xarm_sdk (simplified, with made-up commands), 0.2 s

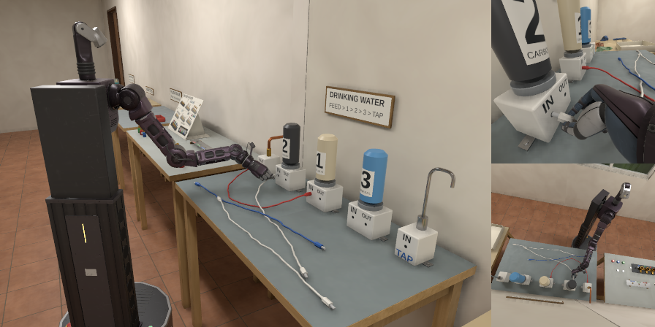R 159 -742 52, 36 -62 -70, -86 -50 0, 5, tips 14 27 105, 13 50 106, 5 38 52, -8 36 47, -18 35 43. Base. Camera -1390 -686 636, 95 4 -32, 4 -100 -1
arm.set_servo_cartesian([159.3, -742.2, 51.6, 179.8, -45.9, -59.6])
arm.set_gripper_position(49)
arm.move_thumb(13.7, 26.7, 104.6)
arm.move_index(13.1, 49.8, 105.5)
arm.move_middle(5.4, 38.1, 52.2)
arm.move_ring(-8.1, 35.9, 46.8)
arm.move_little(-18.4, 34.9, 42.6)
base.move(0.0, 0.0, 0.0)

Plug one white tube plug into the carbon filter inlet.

arm.set_servo_cartesian([157.4, -746.0, 47.9, 179.9, -46.3, -60.0])
arm.set_gripper_position(0)
arm.move_thumb(16.1, 40.9, 100.3)
arm.move_index(15.3, 36.4, 100.5)
arm.move_ring(-8.2, 35.5, 47.2)
arm.move_little(-17.8, 34.2, 43.2)
